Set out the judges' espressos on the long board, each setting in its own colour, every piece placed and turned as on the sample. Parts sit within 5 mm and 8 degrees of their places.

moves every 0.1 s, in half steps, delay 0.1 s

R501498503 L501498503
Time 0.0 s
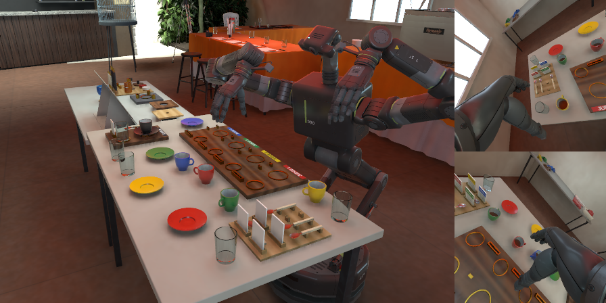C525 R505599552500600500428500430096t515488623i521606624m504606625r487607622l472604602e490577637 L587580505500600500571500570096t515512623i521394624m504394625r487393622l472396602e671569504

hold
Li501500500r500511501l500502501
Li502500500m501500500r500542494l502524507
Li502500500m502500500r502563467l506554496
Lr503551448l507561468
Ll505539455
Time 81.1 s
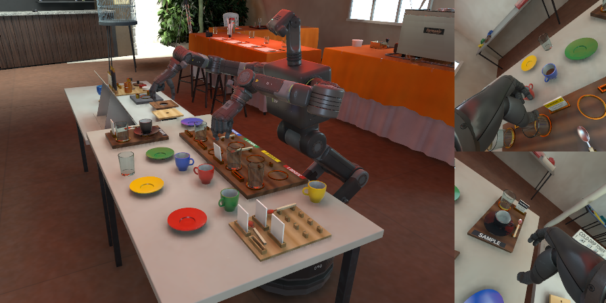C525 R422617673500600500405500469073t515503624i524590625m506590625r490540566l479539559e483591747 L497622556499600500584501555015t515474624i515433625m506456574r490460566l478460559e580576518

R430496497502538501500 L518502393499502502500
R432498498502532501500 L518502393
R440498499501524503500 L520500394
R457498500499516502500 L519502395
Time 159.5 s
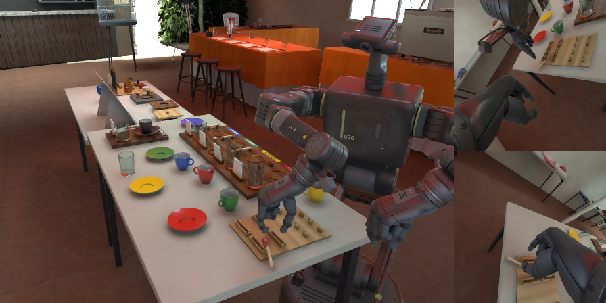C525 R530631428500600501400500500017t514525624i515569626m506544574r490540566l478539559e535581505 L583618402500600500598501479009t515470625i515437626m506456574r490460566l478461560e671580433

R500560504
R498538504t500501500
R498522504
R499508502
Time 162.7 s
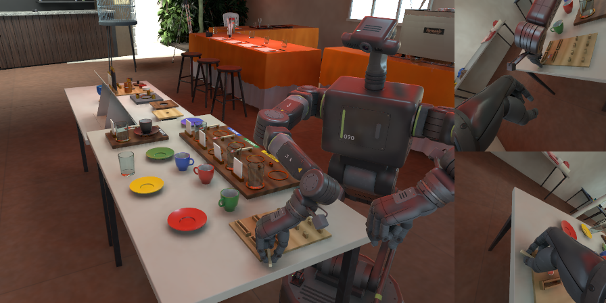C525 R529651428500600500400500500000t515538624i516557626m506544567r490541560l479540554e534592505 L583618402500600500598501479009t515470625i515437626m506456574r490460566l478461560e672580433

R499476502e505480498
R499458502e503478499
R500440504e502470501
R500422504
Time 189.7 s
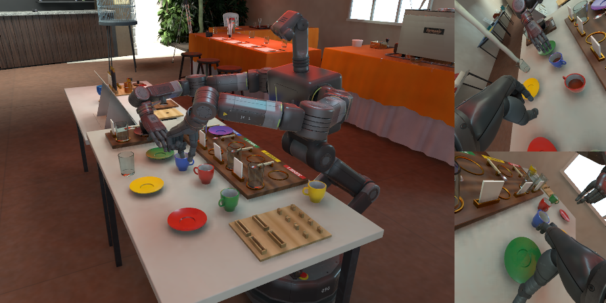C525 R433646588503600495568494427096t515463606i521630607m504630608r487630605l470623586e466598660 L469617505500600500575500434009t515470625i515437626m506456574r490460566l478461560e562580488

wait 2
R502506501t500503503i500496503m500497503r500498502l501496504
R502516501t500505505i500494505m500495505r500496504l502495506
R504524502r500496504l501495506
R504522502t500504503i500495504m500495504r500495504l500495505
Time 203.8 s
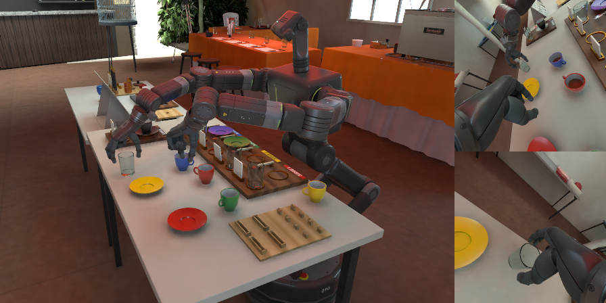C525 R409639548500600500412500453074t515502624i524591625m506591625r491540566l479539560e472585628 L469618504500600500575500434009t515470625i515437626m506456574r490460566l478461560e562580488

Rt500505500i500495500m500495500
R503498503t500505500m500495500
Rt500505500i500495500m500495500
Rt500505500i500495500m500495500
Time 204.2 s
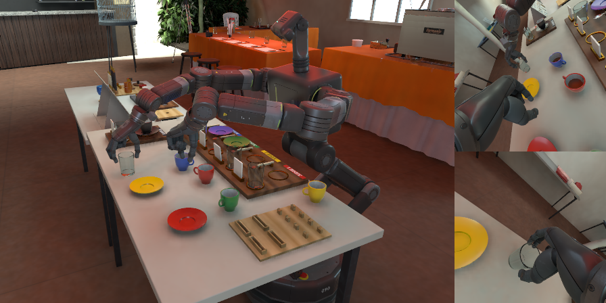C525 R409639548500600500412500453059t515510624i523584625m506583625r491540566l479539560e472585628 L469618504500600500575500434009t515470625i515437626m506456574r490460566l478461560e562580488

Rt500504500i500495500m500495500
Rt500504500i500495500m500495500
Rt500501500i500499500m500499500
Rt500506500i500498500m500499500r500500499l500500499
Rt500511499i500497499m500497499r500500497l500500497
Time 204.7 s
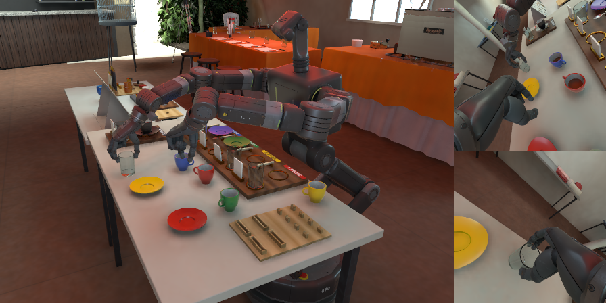C525 R409639548500600500412500453051t515513624i524579626m506578625r491540566l479539560e472585628 L469618504500600500575500434009t515470625i515437626m506456574r490460566l478461560e562580488

Rt500512499i500495500m500495499
Rr499500497l501500497
Rt501512499i499493500m500493499r499500497l501501497
Ri499493499
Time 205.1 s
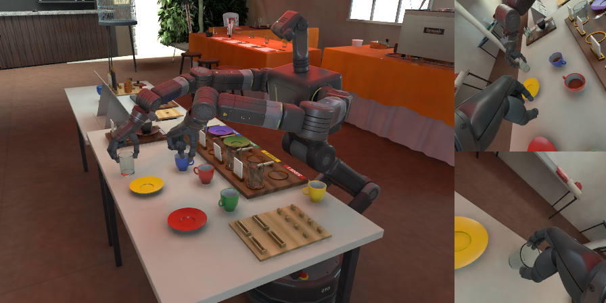C525 R409639548500600500412500453050t515514624i524579626m506579625r490540563l479539556e472585628 L469618504500600500575500434009t515470625i515437626m506456574r490460566l478461560e562580488

Rr500500497l500500498
Rr500501497l500500498
R501496503
R503488503r500501497l500501498
R505474504
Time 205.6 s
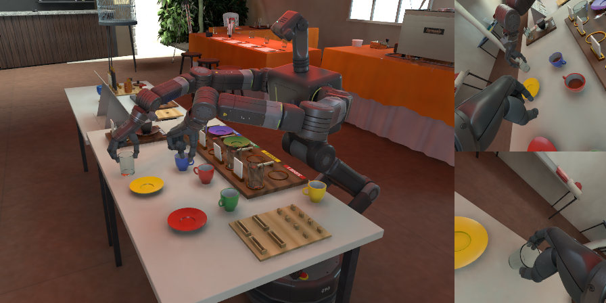C525 R409639548500600500411500453049t515514625i524578626m506578625r490541559l479540553e472585628 L469618504500600500575500434009t515470625i515437626m506456574r490460566l478461560e562580488

R513452510
R528438516500502500500t501513498r500501499l500501499e496456526
R553434528500506500500e491444548
R577440538500508500500e492438566
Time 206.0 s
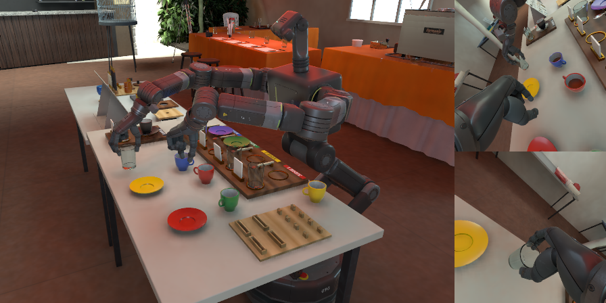C525 R410632549500600500411500454050t515514625i524578626m506578625r490541557l478541552e472579631 L469618504500600500575500434009t515470625i515437626m506456574r490460566l478461560e562580488

R591452546500510500500
R598464551501510498500
R600476552501508498500
R600482550501508498500e506464552
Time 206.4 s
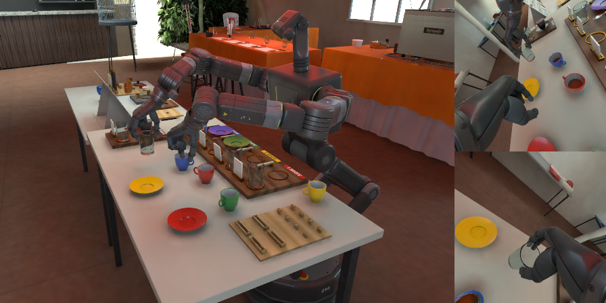C525 R429621558500600500408500460049t515514624i524578626m506578625r490542556l478542551e470567646 L469617504500600500575501434009t515470625i515437626m506456574r490460566l478461560e562580488

R601488548503510499500e509464541
R605492550503510499500e509470536
R605492550501510498500e508476534
R604496552501510498500e509478525
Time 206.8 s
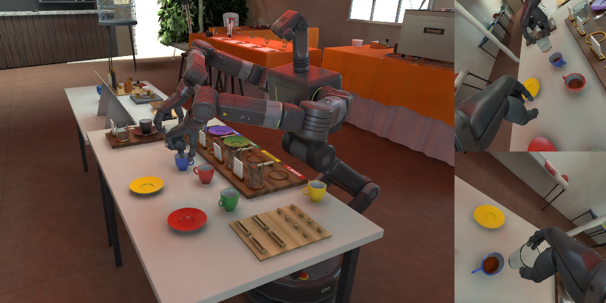C525 R450618569499600500406499466049t515514624i524578626m506578625r490542556l478542551e472560657 L469617504500600500575501434009t515470625i515437626m506456574r490460566l478461560e562580488

R602502551503510499500e508480516
R600508550503508499500e507484509
R599514547501508498500e507486499
R598524547501508498500e507486488
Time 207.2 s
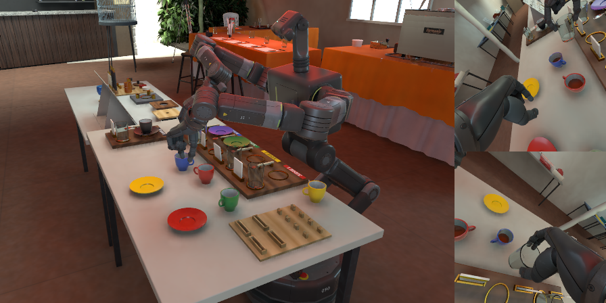C525 R472619579499600501404499473049t515514624i524578626m506578625r490542556l478542551e474555661 L469617504500600500575500434009t515470625i515437626m506456574r490460566l478461560e562580488

R578534536501508498500e501500477
R556542527e497508475
R531540515e493516480
R513528505
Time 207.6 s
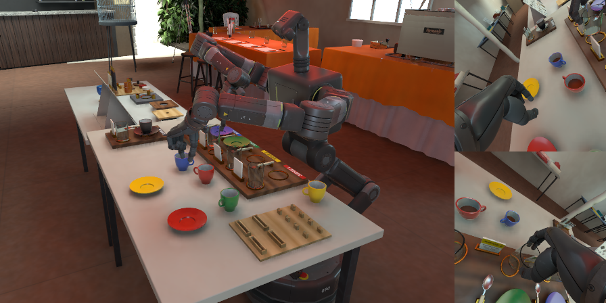C525 R488626587500600500402500478049t515514624i524578626m506578625r490542556l478542551e474555658 L469618504500600500575500434009t515470625i515437626m506456574r490460566l478461560e562580489

hold
R501502503
hold
hold
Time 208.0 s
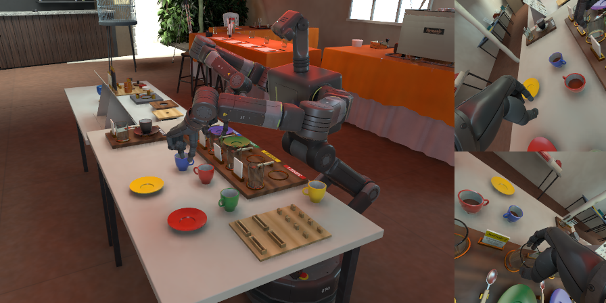C525 R490630588500600501403500478049t515514624i524578626m506578625r490542556l478542551e473556656 L469618504500600500575500434009t515470625i515437626m506456574r490460566l478461560e562580489

hold
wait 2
R500498500
hold
hold
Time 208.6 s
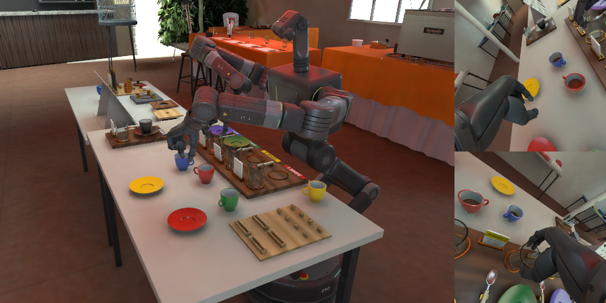C525 R489630588500600501403500478049t515514624i524578626m506578625r490542556l478542551e473557656 L469618504500600500575500434009t515470625i515437626m506456574r490460566l478461560e562580489

hold
R502500501
R502504501
R502506501
R501508503
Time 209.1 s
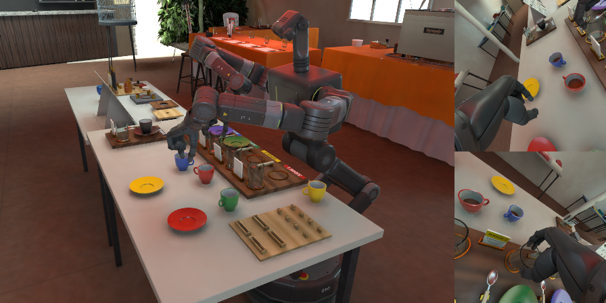C525 R489631588500600501403500478049t515514624i524578626m506578625r490542556l478542551e473557656 L469618504500600500575500434009t515470625i515437626m506456574r490460566l478461560e562580489

R503508503
R503508503
R502506501
R500504500
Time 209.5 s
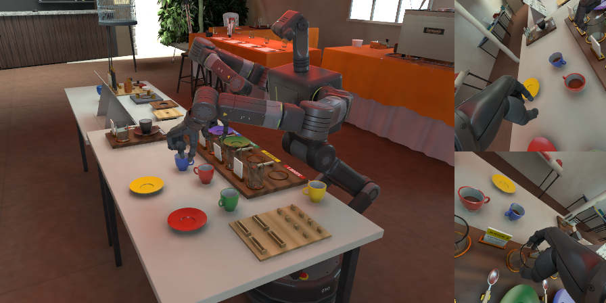C525 R490633588500600501403501478049t515514624i524578626m506578625r490542556l478542551e473558655 L469618504500600500575500434009t515470625i515437626m506456574r490460566l478461560e562580489

hold
R501498503
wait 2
Rt501509499i499496499m500495498r500501499
Rt500503500i500499500m500498500r500501500
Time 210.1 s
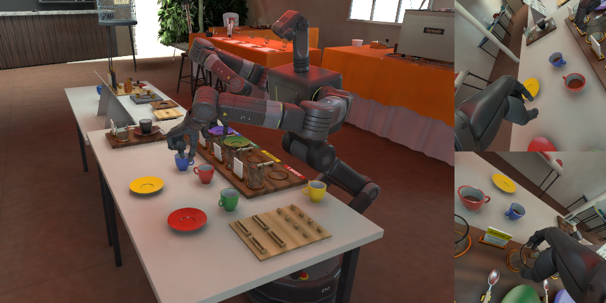C525 R490634588500600501403500478049t515514624i524578626m506578625r490542556l478542551e472559655 L469618504500600500575500434009t515470625i515437626m506456574r490460566l478461560e562580489

Rt500499500i500501500m500501500r500499500
R501494503t500499500i500501500m500502500r500499500
R501488503t500498500i500502500m500502500
R501478503t500498500i500503500m500503500
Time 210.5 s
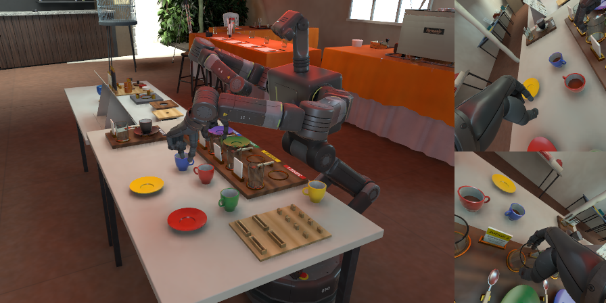C525 R489633588500600501403500478053t515512624i524580625m506580625r490542556l478542551e472559655 L469618504500600500575500434009t515470625i515437626m506456574r490460566l478461560e562580489

R500460500t500495500i500506500m500506500r500500502l500499501
R495448496500498500500t500491500i500510500m500511500r500499504l500500503
R481452483500492500500t500491500i500510500m500510500l500499503e509478519
R464466468500484500500r500499506l501498506
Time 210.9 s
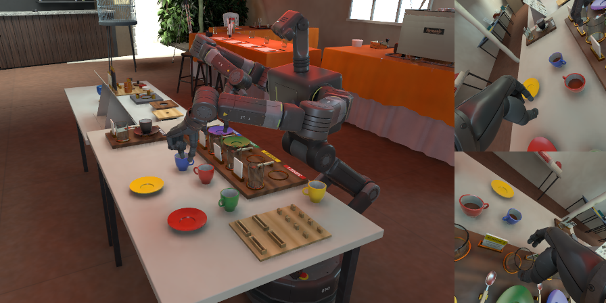C525 R489625587500600501403500476068t515505625i524588626m506588626r490541559l478541553e474555657 L469617504500600500575500434009t515470625i515437626m506456574r490460566l478461560e562580489

R447486450500476500500
R436502439498470499500r500500504l500500503
R430516434497468501500l500500502
R428524433497466501500r500500502e486534486
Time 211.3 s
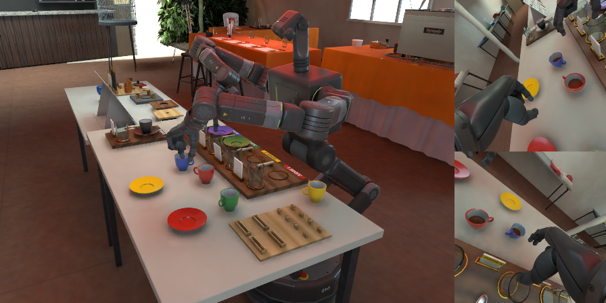C525 R477623575501600501409501459077t515501624i524592626m506592625r490540564l478539558e473557659 L469618504500600500575500434009t515470625i515437626m506456574r490460566l478461560e562580489

R433528436499468502500
R437530442497470501500
R452534454497476501500
R464534468497484501500
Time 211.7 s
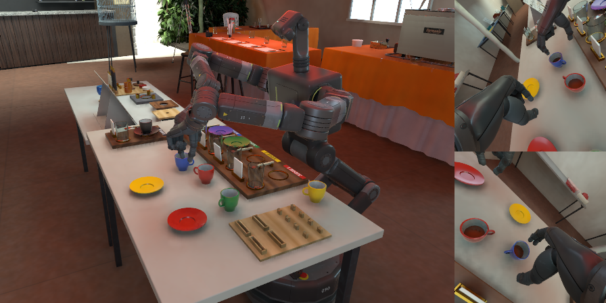C525 R464628563500600501419501441077t515501624i524592626m506592625r490540566l478539559e470564655 L469618504500600500575500434009t515470625i515437626m506456574r490460566l478461560e562580488

R482530482
R494522493
R502510501500498500500
hold
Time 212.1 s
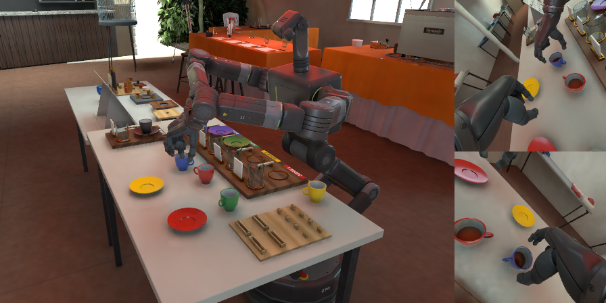C525 R459635558500600500423500436077t515501624i524592626m506592625r490540566l478539559e469570652 L469618504500600500575500434009t515470625i515437626m506456574r490460566l478461560e562580488

hold
hold
R502512501t500505500i500496500m500495500
R502524501497498501500e498512495
R503530503t500505500i500496500m500495500e498512495
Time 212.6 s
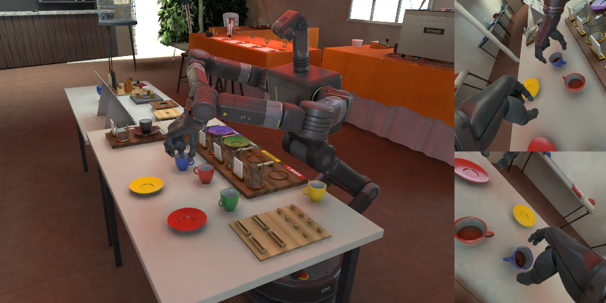C525 R459636558500600500424500435075t515502624i524592626m506591625r490540566l478539559e469571652 L469617504500600500575500434009t515470625i515437626m506456574r490460566l478461560e562580488

R501526503t500505500i500495500m500495500
R501522503t500505500m500495500
R501514503i500495500m500495500
R501508503t499504500i500495500m500495500
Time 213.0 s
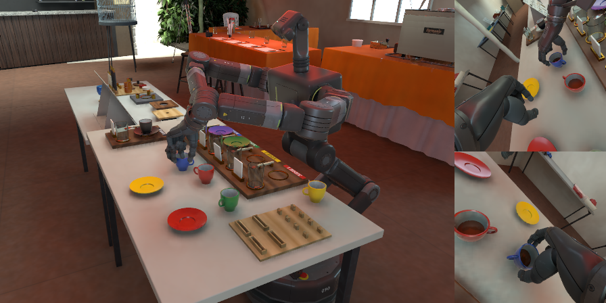C525 R459642558500600499425499434064t516507624i524586625m506585625r490540566l478539559e468573651 L469618504500600500575500434009t515470625i515437626m506456574r490460566l478461560e562580488

Rt499504500i500495500m500495500
R501500503t500504500i500495500m500495500
Rt500504500i500495500m500495500
R501498503t500499500i500499500m500500499
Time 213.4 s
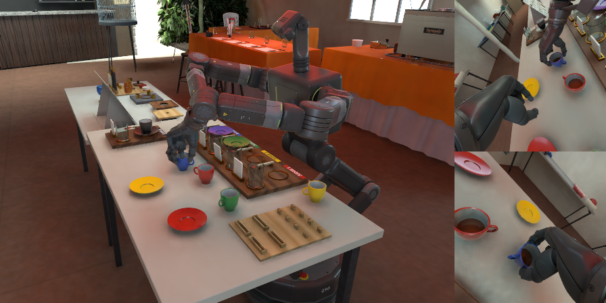C525 R459644558500600499425499434053t515512624i524580626m506579626r490540566l478539559e468574651 L469618504500600500575500434009t515470625i515437626m506456574r490460566l478461560e562580488

Rt500504500i500499500m500498499
Rt501509499i500497499m500496499r500500498l501500498
Rt501513499i499495499m500494499r500500497
Rl501500497
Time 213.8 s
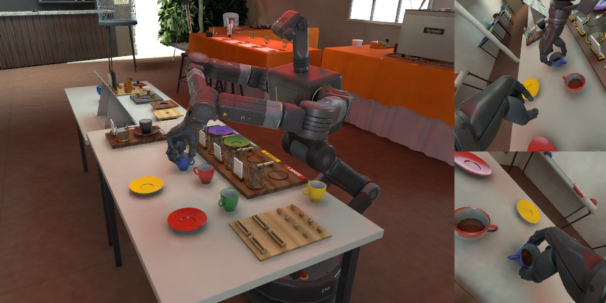C525 R459644558500600500425500434051t515512624i524579625m506578625r490540566l479539559e468574651 L469618504500600500575500434009t515470625i515437626m506456574r490460566l478461560e562580488

Rt500512499i499493500m500493499r500500497
Rr500500497l501500498
Rl500500498
R501496503i500494499r500500497l500500498
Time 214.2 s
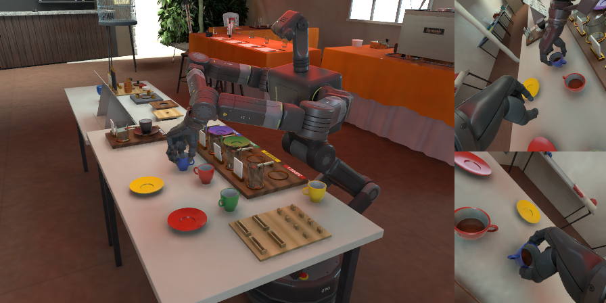C525 R459644558500600500425500434050t515513624i524578626m506578625r491540562l479539556e468574651 L469618504500600500575500434009t515470625i515437626m506456574r490460566l478461560e562580488

R501488503
R501476503m500494499r499500497l500501498
R503456508500494500500
R507440514500486500500
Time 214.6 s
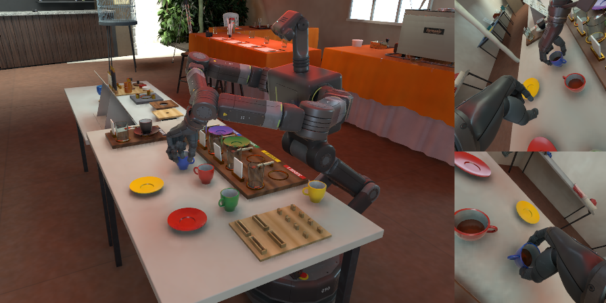C525 R459643558500600499425500434050t515513624i524578625m506578625r491540559l479539554e468573652 L469618504500600500575500434009t515470625i515437626m506456574r490460566l478461560e562580488

R511436522500474500500t501513499r500501499l500501499
R515444532500466500500e505476550
R514452538500464500500
R516460541500462500500r500501499l500501499
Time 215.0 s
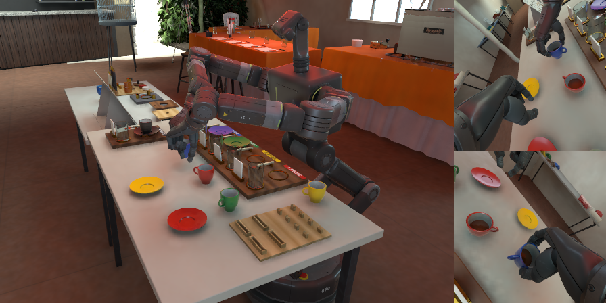C525 R461630563500600500437500423050t515513625i524578625m506578625r490541557l478541552e469568660 L469618504500600500575501434009t515470625i515437626m506456574r490460566l478461560e562580488

R517466542500462500500
R520470545500462500500
R521472548500462500500r500502499
R521476548501462498500
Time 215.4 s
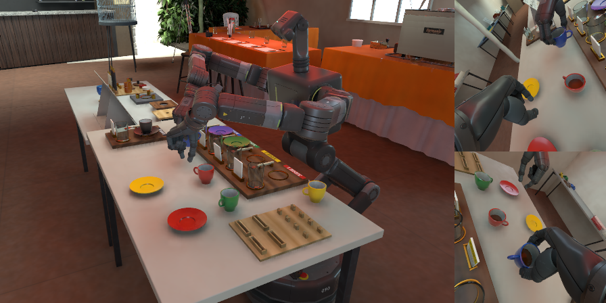C525 R464623571499600500460499408050t515513625i524578625m506578625r490542556l478542551e470568673 L469617504500600500575500434009t515470625i515437626m506456574r490460566l478461560e562580488

R521480548501462498500
R521482550500460500500e509514547
R521484550500460500500e511514548
R522484550500462500500
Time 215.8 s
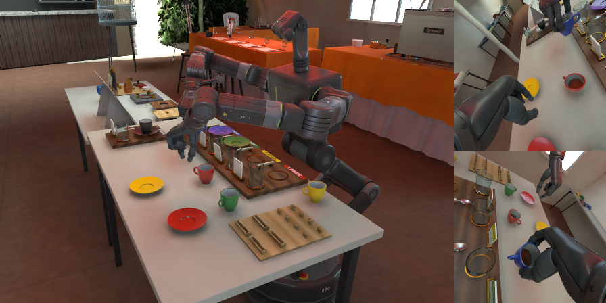C525 R469619582500600500488500401050t515513625i524578625m506578625r490543556l478542551e472571684 L469618505500600500575500434009t515470625i515437626m506456574r490460566l478461560e562580488

R522488550500462500500
R522488550500462500500
R522490550501462498500
R522492550501460498500
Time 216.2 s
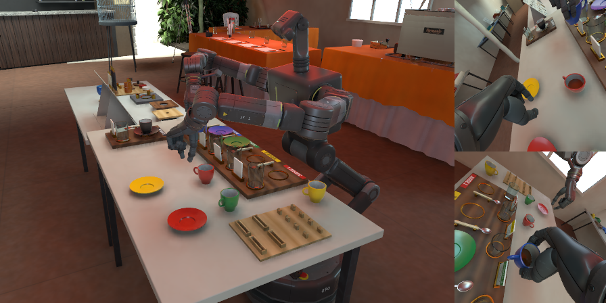C525 R473616592500600499516499401050t515513625i524578625m506578625r490543556l478542551e475575693 L469618505500600500575500434009t515470625i515437626m506456574r490460566l478461560e562580489

R522492550500462500500
R522492550500462500500
R522494550502462501500e511506522
R522494552502462501500e511502520
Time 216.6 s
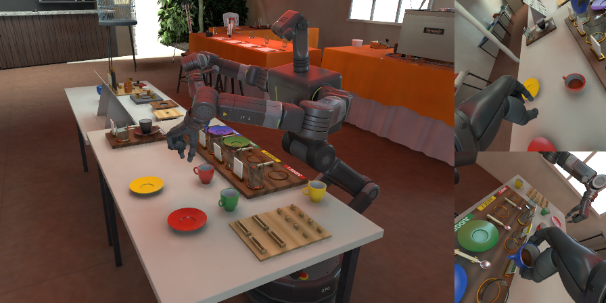C525 R477615601500600499539499408050t515513625i524578625m506578625r490543556l478542551e477579699 L469618505500600500575500434009t515470625i515437626m506456574r490460566l478461560e562580489

R522496550500462500500
R522498550501462498500
R522500550501462498500
R522500550502462501500
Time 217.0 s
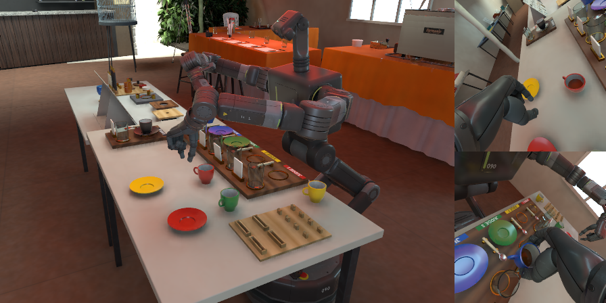C525 R482615614501600499566499425050t515513625i524578625m506578625r490543556l478542551e479580704 L469617505500600500575500434009t515470625i515437626m506456574r490460566l478461560e562580489

R522502550502462501500
R523504549500462500500
R521510548501462498500
R521512548503462499500t502513498i499494499
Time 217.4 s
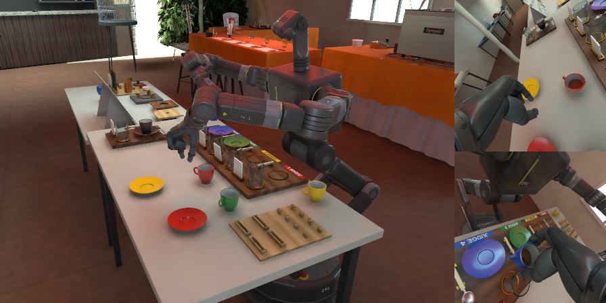C525 R487616624501600499584499446050t515513625i524578625m506578625r490543556l478542551e482582708 L469617505500600500575500434009t515470625i515437626m506456574r490460566l478461560e562580489

R522516546502462501500
R522522546500462500500e510504513
R519532543500462500500
R517540537500464500500
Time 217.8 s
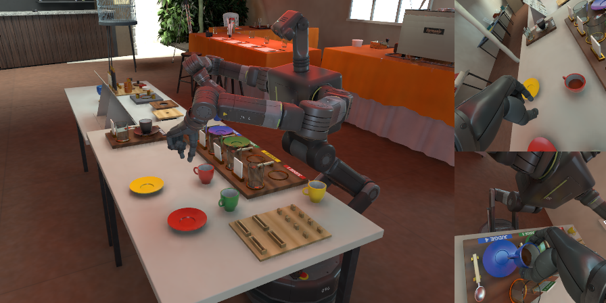C525 R491620635501600500596499473050t516513624i524578625m506578625r490543556l478542551e484584711 L469617505500600500575500434009t515470625i515437626m506456574r490460566l478461560e562580489

R515550528500472500500
R509554519502480501500
R506544511
R505528504500496500500
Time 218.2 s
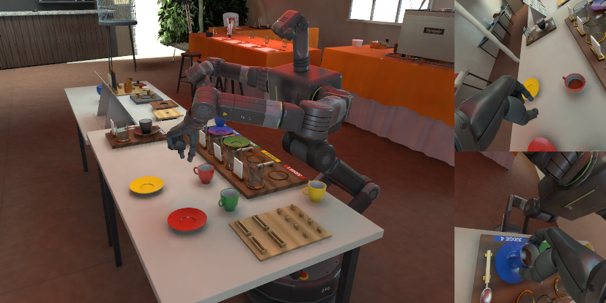C525 R493629640501600500600499492050t516513624i524578625m506578625r490543556l478542551e485588712 L469617505500600500575500434009t515470625i515437626m506456574r490460566l478461560e562580489

R502510501
hold
Rt500512499
hold
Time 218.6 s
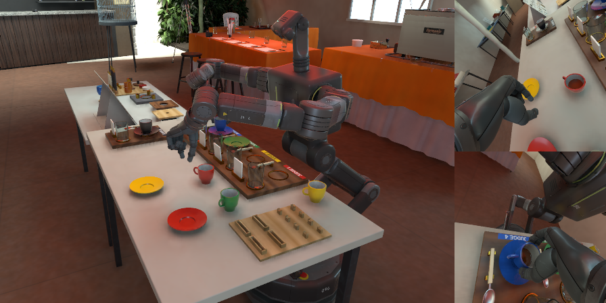C525 R494635641501600500600499496050t516513624i524578625m506578625r490543556l478542551e485589713 L469617505500600500575500434009t515470625i515437626m506456574r490460566l478461560e562580489

hold
R503498499
hold
R503502499500496500500
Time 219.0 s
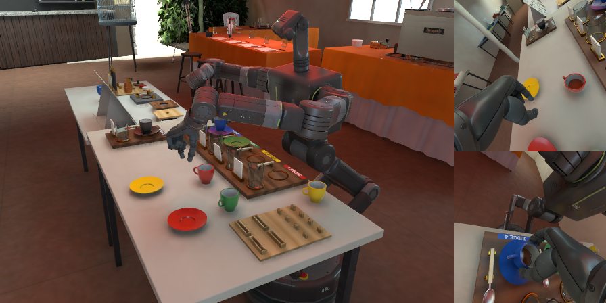C525 R494635641501600500600499495050t515513624i524578625m506578625r490543556l478542551e485589713 L469617505500600500575500434009t515470625i515437626m506456574r490460566l478461560e562580489

R503504497497494501500
R503506499
R504506500498498499500
R504506502
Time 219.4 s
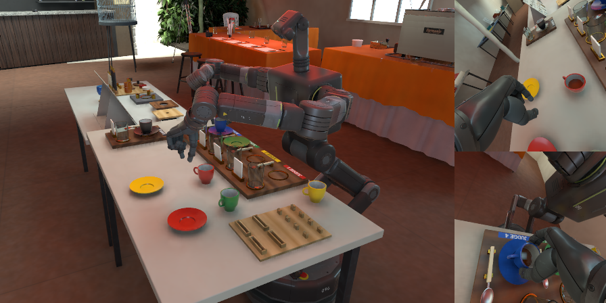C525 R494636641501600499600499498050t515513624i524578625m506578625r490543556l478542551e485589712 L469618505500600500575500434009t515470625i515437626m506456574r490460566l478461560e562580489

R502504501
R500504500
R503502499
R503500499
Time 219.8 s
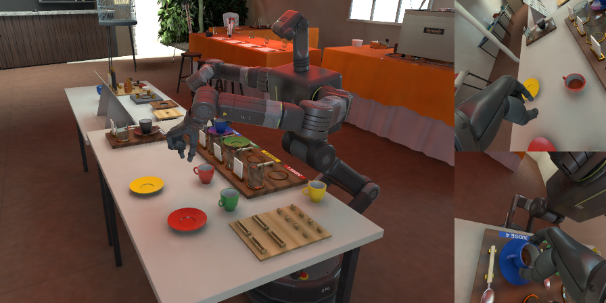C525 R494637641501600498600499499050t515513624i524578625m506578625r490543556l478542551e485590712 L469617505500600500575500434009t515470625i515437626m506456574r490460566l478461560e562580489

hold
hold
Rt499513499 Lt500502500i499496500m500500501
Lt500517502i499479500m499498508r500501505l501500501
